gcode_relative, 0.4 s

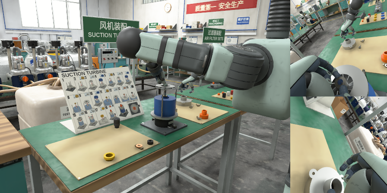R 627 -347 85, 0 0 -100, 87 48 0, 27, tips 13 12 91, 13 66 92, 5 36 62, -8 33 55. L 497 5 203, -28 -31 -91, -73 68 -1, 9, tips 14 -24 91, 15 -53 92, 6 -38 53, -8 -36 47. Base. Camera -164 769 416, 70 -67 -26, -69 -73 1

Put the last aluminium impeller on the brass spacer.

T1 G91 G1 X0.0 Y0.0 Z0.0 A0.0 B0.0 C0.0 S27.2
T2 G91 G1 X0.3 Y-0.2 Z-4.4 A-1.6 B-0.2 C-3.0 S0.0
